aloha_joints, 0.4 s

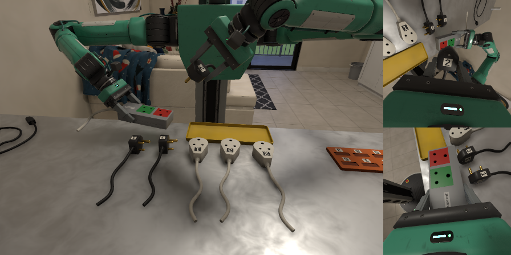R joints 108 92 -120 130 -65 49 -52, 406 -302 80, 16 67 -73, 97 -24 -2, 76. L joints 100 23 -88 91 -44 67 -146, 520 -80 263, -36 -63 -69, -33 -61 72, 49. Torso joints 547. Camera 1086 -104 409, -87 -1 -50, 0 100 -1
[1.739, 0.404, -1.534, 1.597, -0.764, 1.171, -2.548, 0.45, 1.877, 1.614, -2.100, 2.271, -1.138, 0.863, -0.910, 0.69, 0.547]

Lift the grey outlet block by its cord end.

[1.733, 0.397, -1.537, 1.602, -0.771, 1.159, -2.543, 0.36, 1.984, 1.424, -1.940, 2.317, -1.275, 1.043, -0.387, 0.60, 0.547]
